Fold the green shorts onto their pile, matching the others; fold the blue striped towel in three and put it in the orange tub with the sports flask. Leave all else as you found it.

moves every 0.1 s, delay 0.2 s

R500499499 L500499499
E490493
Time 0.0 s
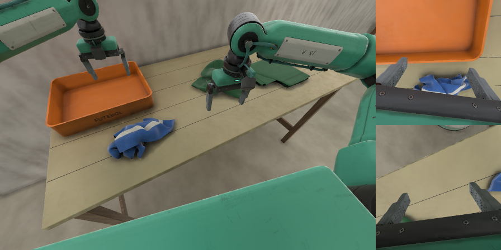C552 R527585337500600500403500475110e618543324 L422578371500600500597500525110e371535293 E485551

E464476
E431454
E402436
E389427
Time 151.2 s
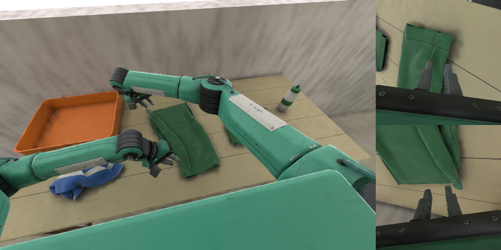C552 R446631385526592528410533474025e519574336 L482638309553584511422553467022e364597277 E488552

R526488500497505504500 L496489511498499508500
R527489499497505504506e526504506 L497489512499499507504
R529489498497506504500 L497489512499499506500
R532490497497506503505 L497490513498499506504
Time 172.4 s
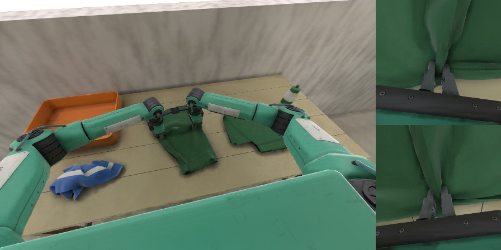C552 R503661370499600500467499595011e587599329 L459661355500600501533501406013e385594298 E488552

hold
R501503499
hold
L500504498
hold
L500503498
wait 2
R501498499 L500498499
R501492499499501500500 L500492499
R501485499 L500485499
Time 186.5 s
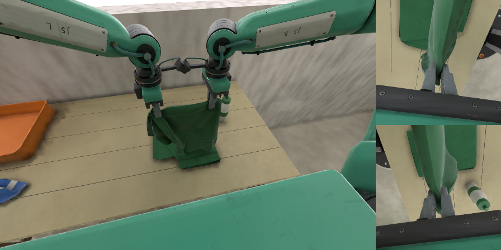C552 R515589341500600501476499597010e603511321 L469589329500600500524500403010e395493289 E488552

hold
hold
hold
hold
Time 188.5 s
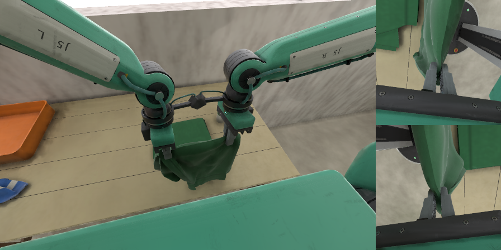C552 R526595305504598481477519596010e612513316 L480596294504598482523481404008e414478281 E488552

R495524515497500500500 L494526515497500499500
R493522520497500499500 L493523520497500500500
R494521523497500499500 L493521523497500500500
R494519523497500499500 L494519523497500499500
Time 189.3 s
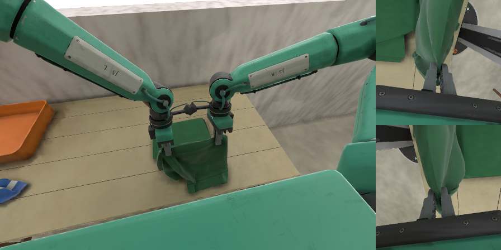C552 R522617319506596471478530593010e603526327 L476617308506596472522471407008e416495298 E488552

R492514526497500499500 L492515526497499500500e494528515
R494515525497500499500 L493515525496500499500
R494515525496500499500 L493515524496500499500
R493515525496500499500 L493516524496500499500
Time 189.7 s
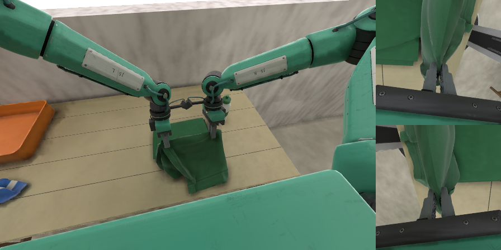C552 R519624332507594465478535591010e595531333 L473624321507594466523465409008e411510306 E488552

R493515525496500499500 L493516524496500499500
R493515525496500499500 L493516524496500499500e495535512
R493515525496500499500 L493515525496500499500e489542511
R493514523496500499500 L493515524496500499500e488546510
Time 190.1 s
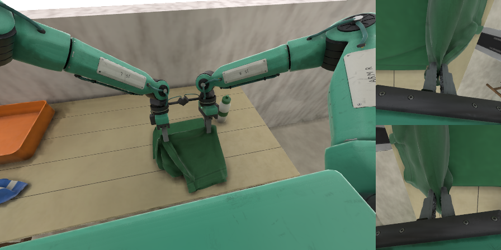C552 R517630342508591460479541589010e590537336 L471630330508591460522460411008e410519310 E488552

R495511518 L493512519497500500500e494536507
R497507512499500500500 L495508512498500500500e501522505
R499503505 L499503505
R499500501 L500500500
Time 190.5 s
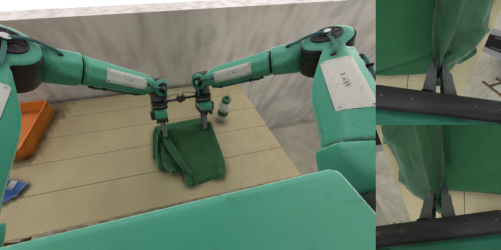C552 R515637352509588454480547586010e582544340 L468637341509589454521454414007e407536313 E488552

R500499500500500500500
hold
hold
R498501503 L498501503499500500500
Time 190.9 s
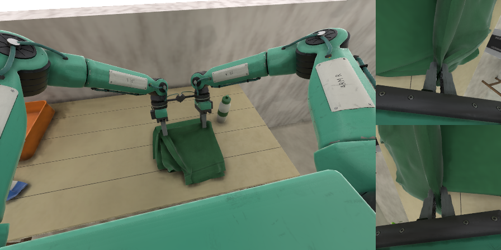C552 R514638353509588454479547586010e581544340 L468638342509588454521453414007e407537314 E488552

R497503507499500499500 L497503508498500500500e500519503
R496506511497499499500 L496507512498500499500e498526503
R495508514497499499500 L495509514497500499500e502525503
R495509515497500499500 L495509514497500499500e508524505
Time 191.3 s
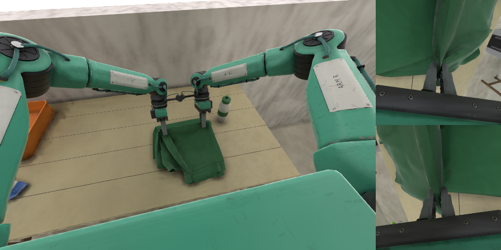C552 R514639355509588453480548585010e580546341 L468638344509588453521452415007e407539315 E488552

R496509515498500499500 L496509514497500499500
R496509514498500499500 L495510513497500500500
R496508514498500500500 L495509514497500500500e511525504
R496510514497499500500e490512502 L495510514498500500500e510530502
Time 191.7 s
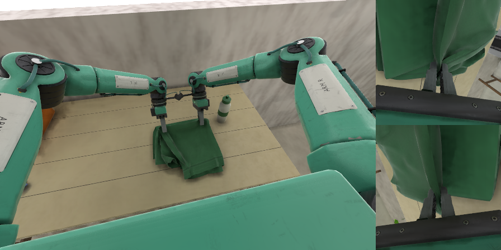C552 R512643362511585449480553583010e572552343 L466643351511585448520447417007e410550316 E488552

R496510514497499499500e475516503 L495511514498500499500
R496510514497500498500 L495511513497500499500
R496510513498500499500 L496510512497500500500
R497509510499500500500 L497509509498500500500
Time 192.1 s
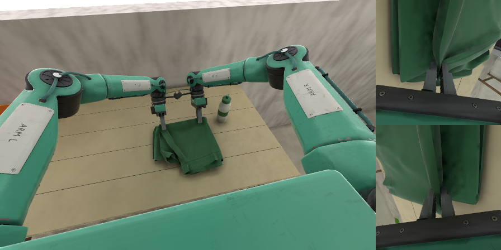C552 R510648369512582445480557580010e564559344 L464648358512583445520444420007e414561317 E488552

R498506506499500500500 L498506506
R499502503 L498503503500500500500
hold
R500500500
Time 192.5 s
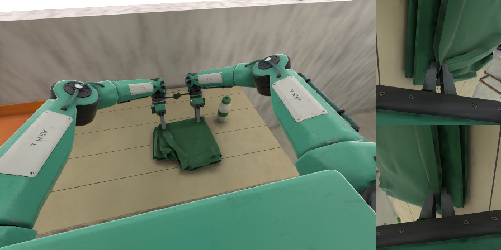C552 R509651372512581442480559578010e559563344 L463651361512581442519441422008e419566317 E488552

hold
hold
hold
R500499500500499500506 L499500500
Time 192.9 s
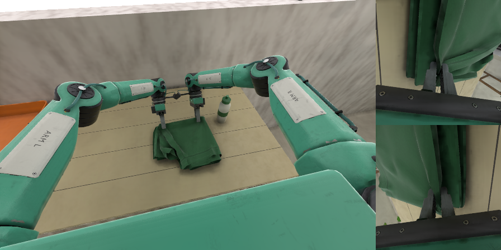C552 R509652373512581442480559578010e559563344 L463651362512580442519441422008e420567317 E488552

R499498501500500500510 L499499501501500501510
R499497502500500500507 L498498502
R499496502500500500510 L499497502501500500513
R499495501 L499495501
R499495501501500500505 L499495501500500500505
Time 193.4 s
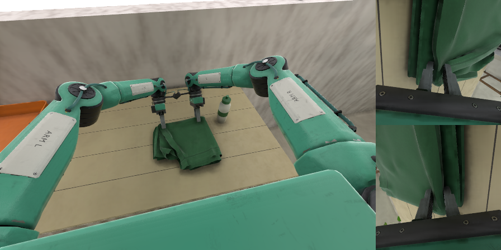C552 R509651374512581442480559578020e558563344 L463651362512581442520441422018e420567317 E488552

R499496501 L499496500
L500498500
hold
hold
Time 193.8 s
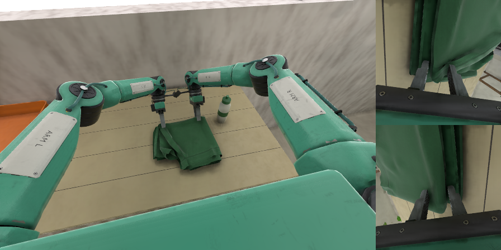C552 R509650375512581442480559579035e558563344 L463650364512581442520441422035e421567317 E488552

hold
L499498498
R499498500 L499497499501500500500
R498493506501500500500 L498493505502500500500
R497488513502500500500 L496487512503500500500
